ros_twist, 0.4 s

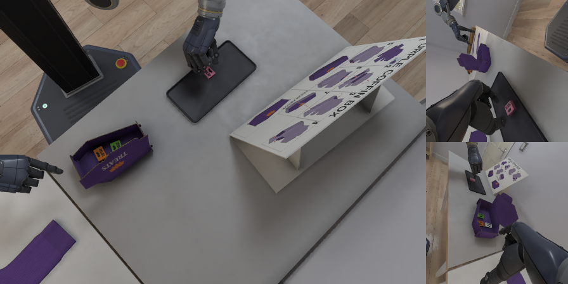R 414 -142 103, 5 8 -100, 51 85 9, 71, tips 15 -12 123, 15 105 124, 6 43 74, -10 40 66, -22 39 59. L 378 350 47, 49 8 -86, -15 99 1, 18, tips 15 -24 124, 15 -70 125, 7 -43 74, -10 -41 66, -22 -39 59. Base. Camera 758 126 916, -22 14 -97, 54 84 0

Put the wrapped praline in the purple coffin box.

right_twist: {linear: {x: 0.000, y: 0.000, z: 0.000}, angular: {x: 0.00, y: 0.00, z: 0.00}}
right_gripper: {position: 0.071}
right_thumb: {thumb_x: 0.000, thumb_y: 0.000, thumb_z: 0.000}
right_index: {index_x: 0.000, index_y: 0.000, index_z: 0.000}
right_middle: {middle_x: 0.000, middle_y: 0.000, middle_z: 0.000}
right_ring: {ring_x: 0.000, ring_y: 0.000, ring_z: 0.000}
right_little: {little_x: 0.000, little_y: 0.000, little_z: 0.000}
left_twist: {linear: {x: 0.001, y: 0.002, z: -0.063}, angular: {x: 0.00, y: 0.00, z: -0.02}}
left_gripper: {position: 0.018}
left_thumb: {thumb_x: 0.000, thumb_y: 0.000, thumb_z: 0.000}
left_index: {index_x: 0.000, index_y: 0.000, index_z: 0.000}
left_middle: {middle_x: 0.000, middle_y: 0.000, middle_z: 0.000}
left_ring: {ring_x: 0.000, ring_y: 0.000, ring_z: 0.000}
left_little: {little_x: 0.000, little_y: 0.000, little_z: 0.000}
cmd_vel: {linear: {x: 0.000, y: 0.000}, angular: {z: 0.000}}
